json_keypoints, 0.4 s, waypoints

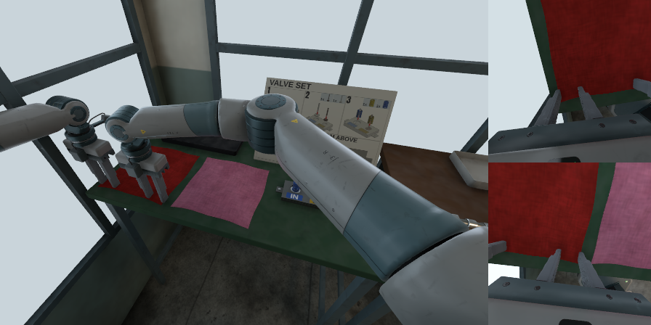R 631 151 14, 1 0 -100, -53 -85 0, 44. L 733 312 14, 0 0 -100, -53 -84 0, 44. Base. Head -13 41. Camera 138 -17 533, 74 -17 -65, -23 -97 0
{"right": {"points": [630.3, 150.6, 133.6, 648.2, 177.8, 13.7, 614.5, 123.3, 13.5]}, "left": {"points": [732.4, 311.6, 133.6, 715.6, 284.9, 13.5, 749.9, 339.1, 13.8]}, "base": [0.0, 0.0, 0.000], "head": [-0.228, 0.708]}

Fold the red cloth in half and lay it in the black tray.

{"right": {"points": [630.4, 150.9, 129.5, 648.0, 177.9, 9.6, 614.3, 123.5, 9.5]}, "left": {"points": [732.1, 310.8, 129.3, 717.9, 288.2, 9.2, 746.8, 333.9, 9.4]}, "base": [0.2, 0.0, 0.000]}
